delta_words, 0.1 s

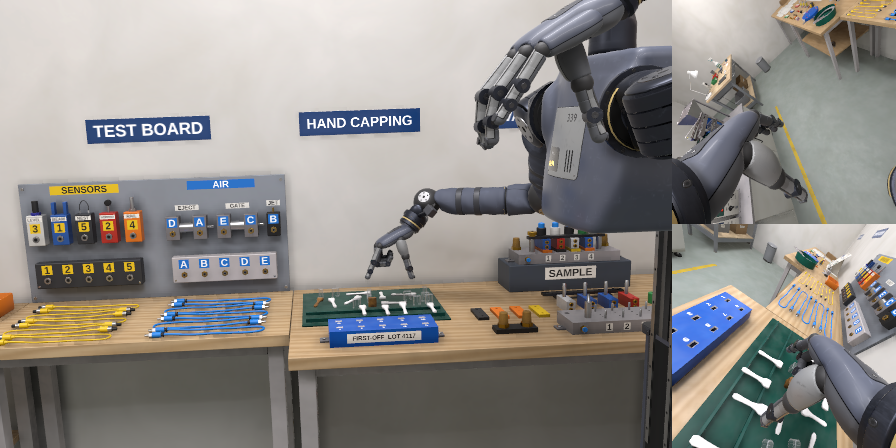R 127 405 1562, -4 99 -16, -99 -6 -11, 72, tips 15 -12 123, 16 105 124, 6 44 74, -10 40 66, -21 39 60. L 213 20 635, 0 100 0, 100 0 2, 96, tips 15 12 123, 21 -106 124, 4 -106 125, -13 -107 122, -28 -104 102. Base. Camera 505, -1 17 99, 100 4 0

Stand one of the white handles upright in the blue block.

R right 18 up 4 away 12 tipnear 2 cw 2 tipright 3 close 1t500500500i500500500m500500500r500500500l501500500 L right 0 B500500500
